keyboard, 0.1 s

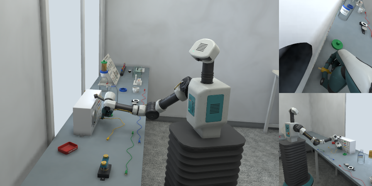R -229 864 1920, -28 95 -14, 10 17 98, 1, tips 17 34 107, 19 55 109, 6 45 63, -10 43 56, -22 42 50. Base. Camera 896, 2 32 95, 100 -5 0

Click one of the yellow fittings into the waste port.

> a4 x1
